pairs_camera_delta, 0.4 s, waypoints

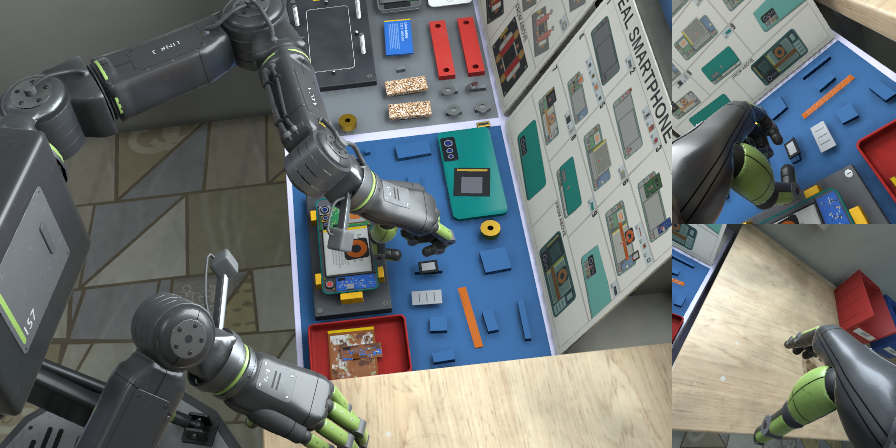R -33 221 1214, 9 61 79, 97 11 -20, 96, tips 15 -12 123, 21 106 124, 4 106 125, -13 107 122, -28 104 102. L 102 44 1506, 10 61 79, -99 12 4, 15, tips 17 -26 107, 17 -68 107, 6 -43 74, -10 -40 66, -21 -39 60. Base. Camera 1264, -9 -61 -79

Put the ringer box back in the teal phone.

R: position x=+0 y=+0 z=+0 rotation rx=-0.1 ry=+0.0 rz=+0.0 | L: position x=+23 y=+6 z=+21 rotation rx=-0.4 ry=-0.4 rz=+0.4 grip=-1 thumb thumb_x=+0 thumb_y=+0 thumb_z=+0 index index_x=+0 index_y=+0 index_z=+0 middle middle_x=+0 middle_y=+0 middle_z=+0 ring ring_x=+0 ring_y=+0 ring_z=+0 little little_x=+0 little_y=+0 little_z=+0 | base forward=+0 left=+0 turn_left=+0.0
